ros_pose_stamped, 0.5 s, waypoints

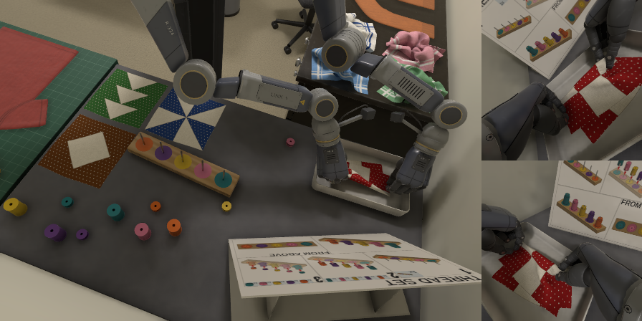R 541 216 26, 8 46 -88, 93 -36 -10, 0, tips 13 43 125, 20 53 126, 6 45 62, -11 44 55, -22 42 51. L 612 342 17, -1 1 -100, -71 70 1, 0, tips 16 -39 122, 17 -55 122, 7 -43 70, -10 -40 62, -21 -39 56. Base. Camera 754 -245 740, -43 25 -87, 37 93 9
right_pose: {position: {x: 0.5414, y: 0.2162, z: 0.0261}, orientation: {x: -0.806, y: -0.540, z: -0.167, w: 0.175}}
right_gripper: {position: 0.0000}
right_thumb: {thumb_x: 0.0134, thumb_y: 0.0426, thumb_z: 0.1255}
right_index: {index_x: 0.0202, index_y: 0.0528, index_z: 0.1263}
right_middle: {middle_x: 0.0061, middle_y: 0.0450, middle_z: 0.0621}
right_ring: {ring_x: -0.0105, ring_y: 0.0436, ring_z: 0.0555}
right_little: {little_x: -0.0219, little_y: 0.0420, little_z: 0.0507}
left_pose: {position: {x: 0.6121, y: 0.3421, z: 0.0165}, orientation: {x: 0.385, y: -0.923, z: -0.004, w: 0.002}}
left_gripper: {position: 0.0000}
left_thumb: {thumb_x: 0.0159, thumb_y: -0.0385, thumb_z: 0.1216}
left_index: {index_x: 0.0166, index_y: -0.0548, index_z: 0.1224}
left_middle: {middle_x: 0.0068, middle_y: -0.0432, middle_z: 0.0699}
left_ring: {ring_x: -0.0095, ring_y: -0.0403, ring_z: 0.0623}
left_little: {little_x: -0.0209, little_y: -0.0393, little_z: 0.0564}
base: {forward: 0.0000, left: 0.0000, turn_left: 0.000}

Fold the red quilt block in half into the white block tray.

right_pose: {position: {x: 0.5413, y: 0.2161, z: 0.0261}, orientation: {x: -0.806, y: -0.540, z: -0.167, w: 0.175}}
right_thumb: {thumb_x: 0.0165, thumb_y: 0.0627, thumb_z: 0.1183}
right_index: {index_x: 0.0194, index_y: 0.0341, index_z: 0.1183}
right_middle: {middle_x: 0.0061, middle_y: 0.0450, middle_z: 0.0620}
right_ring: {ring_x: -0.0100, ring_y: 0.0433, ring_z: 0.0557}
right_little: {little_x: -0.0222, little_y: 0.0420, little_z: 0.0511}
left_pose: {position: {x: 0.6120, y: 0.3416, z: 0.0161}, orientation: {x: 0.385, y: -0.923, z: -0.004, w: 0.002}}
left_gripper: {position: 0.0057}
left_thumb: {thumb_x: 0.0151, thumb_y: -0.0321, thumb_z: 0.1245}
left_index: {index_x: 0.0153, index_y: -0.0615, index_z: 0.1255}
left_middle: {middle_x: 0.0058, middle_y: -0.0437, middle_z: 0.0709}
left_ring: {ring_x: -0.0099, ring_y: -0.0406, ring_z: 0.0635}
left_little: {little_x: -0.0213, little_y: -0.0394, little_z: 0.0570}
